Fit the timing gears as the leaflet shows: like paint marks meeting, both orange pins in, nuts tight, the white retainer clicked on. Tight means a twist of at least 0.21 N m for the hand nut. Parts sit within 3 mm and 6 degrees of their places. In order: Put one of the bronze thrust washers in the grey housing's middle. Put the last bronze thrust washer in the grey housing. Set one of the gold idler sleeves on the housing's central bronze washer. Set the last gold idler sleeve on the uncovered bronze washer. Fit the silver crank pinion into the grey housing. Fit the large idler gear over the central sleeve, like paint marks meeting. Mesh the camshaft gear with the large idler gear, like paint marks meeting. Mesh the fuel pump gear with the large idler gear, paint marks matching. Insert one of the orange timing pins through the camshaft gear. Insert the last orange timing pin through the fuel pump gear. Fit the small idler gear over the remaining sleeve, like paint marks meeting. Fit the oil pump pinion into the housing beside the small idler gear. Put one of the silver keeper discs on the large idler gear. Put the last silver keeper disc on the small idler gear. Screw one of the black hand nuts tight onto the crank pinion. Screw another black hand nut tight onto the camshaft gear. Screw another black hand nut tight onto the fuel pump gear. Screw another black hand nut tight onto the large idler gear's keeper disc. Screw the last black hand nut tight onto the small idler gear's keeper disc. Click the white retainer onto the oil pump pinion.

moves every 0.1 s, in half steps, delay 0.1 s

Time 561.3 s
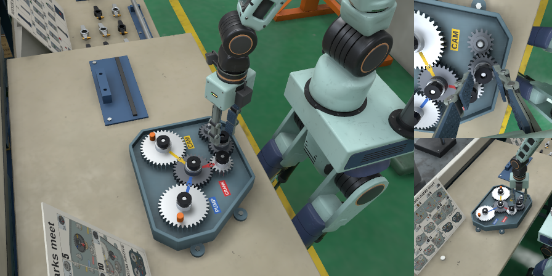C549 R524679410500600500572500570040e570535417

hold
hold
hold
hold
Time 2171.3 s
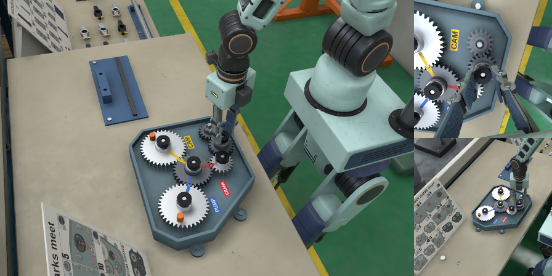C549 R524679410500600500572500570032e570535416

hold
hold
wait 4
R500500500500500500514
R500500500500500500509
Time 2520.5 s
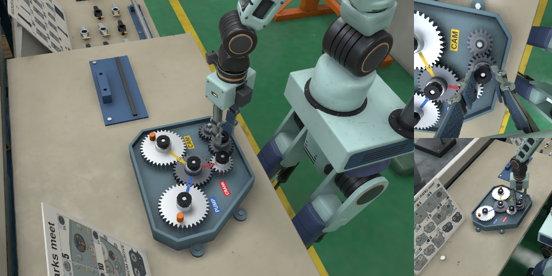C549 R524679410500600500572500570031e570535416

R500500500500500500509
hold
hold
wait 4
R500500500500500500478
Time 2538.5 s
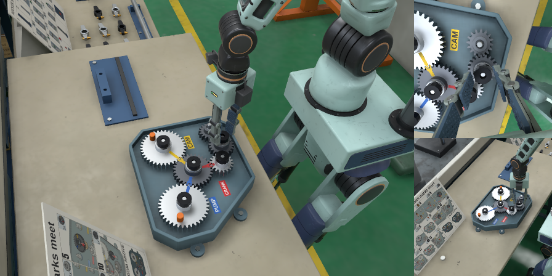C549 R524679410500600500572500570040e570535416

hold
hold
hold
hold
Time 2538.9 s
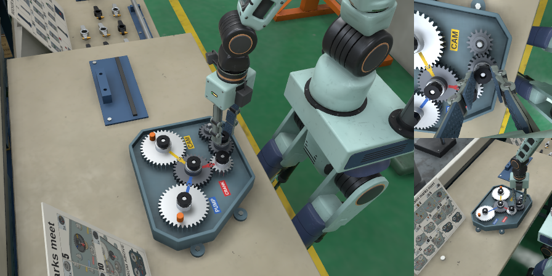C549 R524679410500600500572500570031e570535416

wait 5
R500500500500500500515
R500500500500500500509
hold
hold
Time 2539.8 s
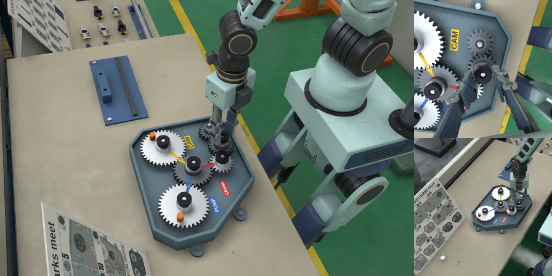C549 R524679410500600500572500570041e570535416

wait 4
R500500500500500500478
hold
hold
hold
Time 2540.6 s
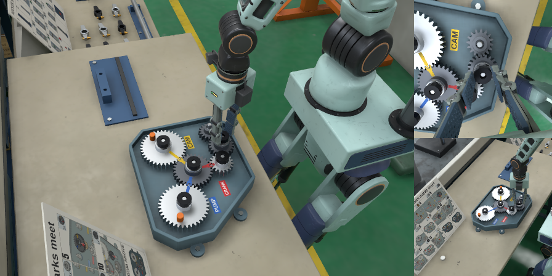C549 R524679410500600500572500570032e570535416

hold
hold
hold
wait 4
R500500500500500500514
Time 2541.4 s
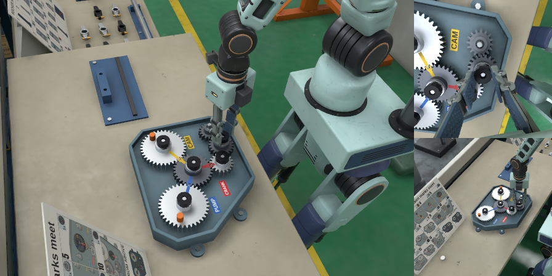C549 R524679410500600500572500570031e570535416

R500500500500500500509
hold
hold
hold
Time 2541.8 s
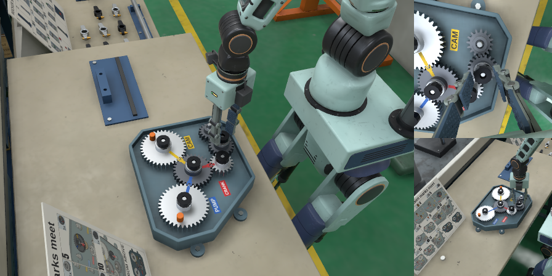C549 R524679410500600500572500570041e570535416

hold
hold
hold
R500500500500500500478
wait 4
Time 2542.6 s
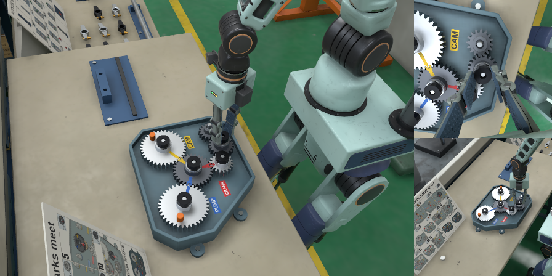C549 R524679410500600500572500570032e570535416

hold
hold
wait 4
R500500500500500500514
R500500500500500500509
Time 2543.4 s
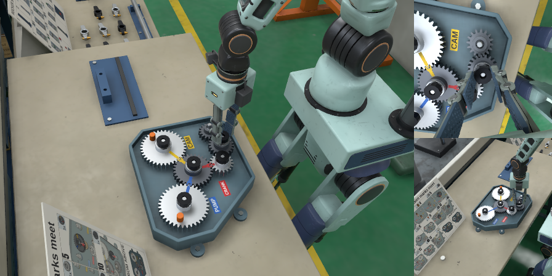C549 R524679410500600500572500570031e570535416

hold
hold
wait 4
R500500500500500500478
hold
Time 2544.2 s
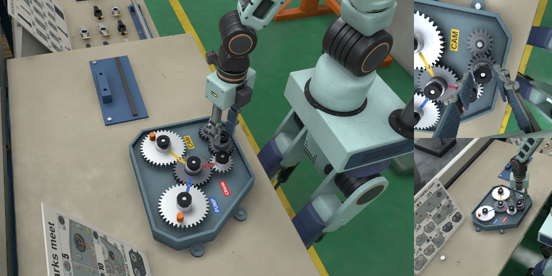C549 R524679410500600500572500570041e570535416

hold
hold
hold
hold
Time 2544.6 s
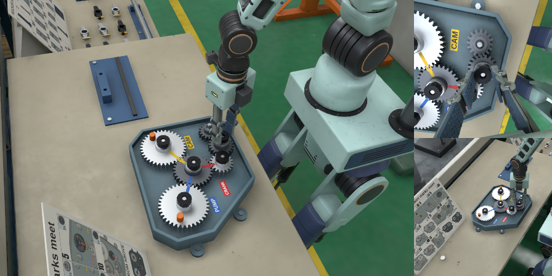C549 R524679410500600500572500570032e570535416

hold
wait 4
R500500500500500500515
R500500500500500500509
hold
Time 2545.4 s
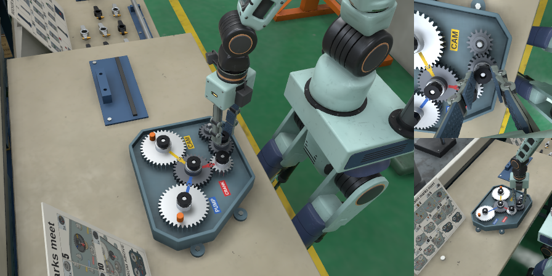C549 R524679410500600500572500570035e570535416

hold
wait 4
R500500500500500500478
hold
hold
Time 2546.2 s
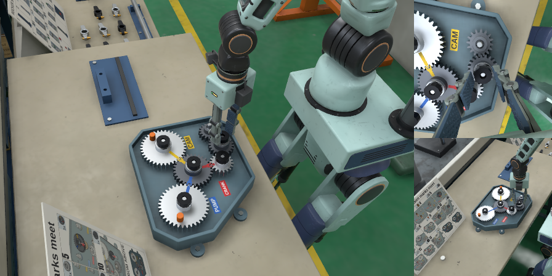C549 R524679410500600500572500570034e570535416

hold
hold
hold
hold
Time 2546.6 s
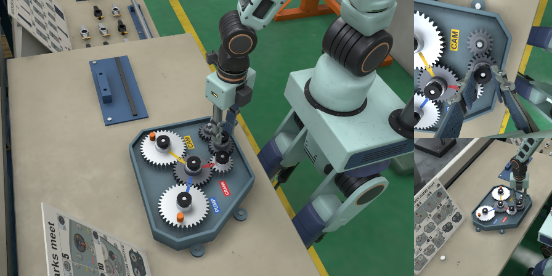C549 R524679410500600500572500570031e570535416

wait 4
R500500500500500500515
R500500500500500500509
hold
hold
hold
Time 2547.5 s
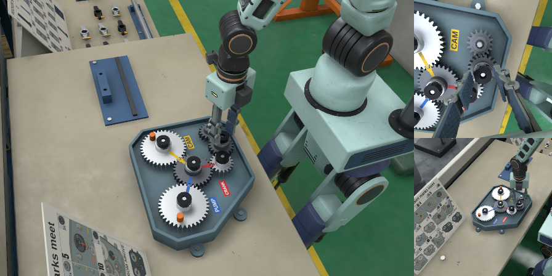C549 R524679410500600500572500570041e570535416

hold
hold
hold
R500500500500500500478
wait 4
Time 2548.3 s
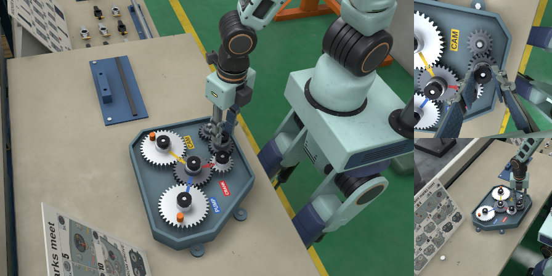C549 R524679410500600500572500570032e570535416

hold
hold
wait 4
R500500500500500500515
R500500500500500500509
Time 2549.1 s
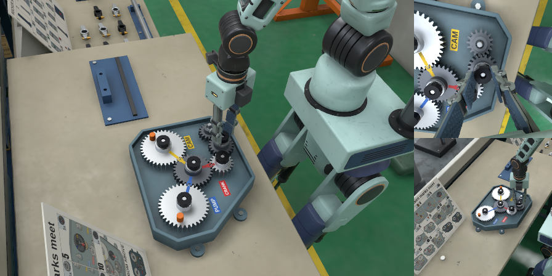C549 R524679410500600500572500570031e570535416

hold
hold
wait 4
R500500500500500500478
hold
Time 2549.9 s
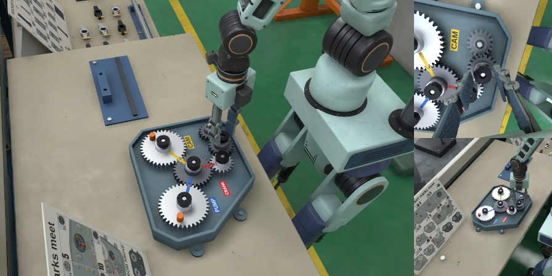C549 R524679410500600500572500570041e570535416

hold
hold
hold
hold
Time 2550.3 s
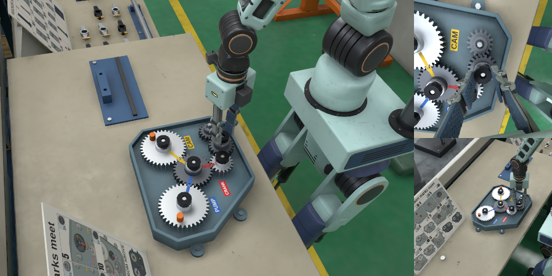C549 R524679410500600500572500570032e570535416

hold
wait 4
R500500500500500500514
R500500500500500500509
hold
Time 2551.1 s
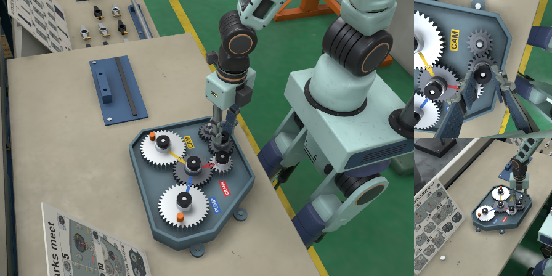C549 R524679410500600500572500570035e570535416

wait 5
R500500500500500500478
hold
hold
hold
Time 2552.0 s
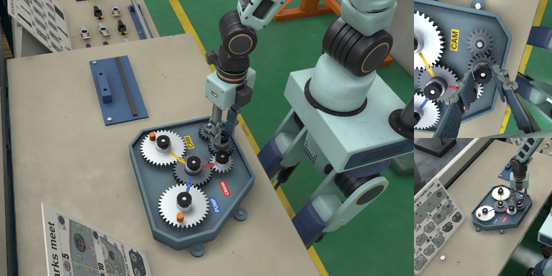C549 R524679410500600500572500570033e570535416

hold
hold
hold
hold
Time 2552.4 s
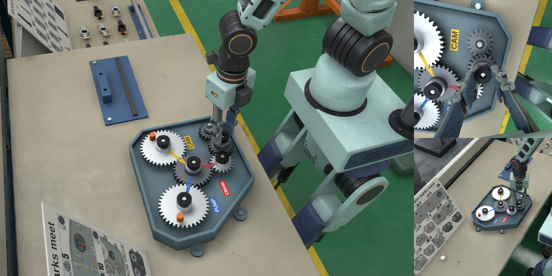C549 R524679410500600500572500570031e570535416

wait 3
R500500500500500500515
R500500500500500500509
hold
hold
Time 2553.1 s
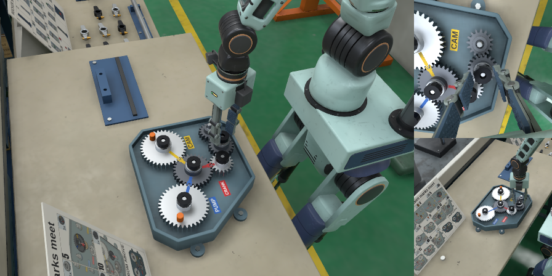C549 R524679410500600500572500570040e570535416

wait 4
R500500500500500500478
hold
hold
hold
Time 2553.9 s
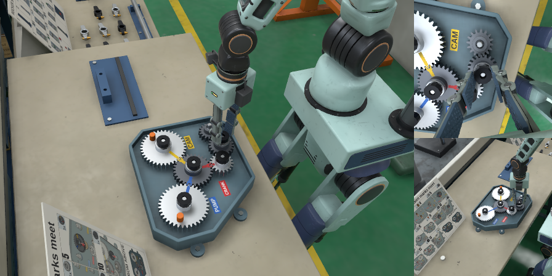C549 R524679410500600500572500570032e570535416

hold
hold
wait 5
R500500500500500500515
R500500500500500500509
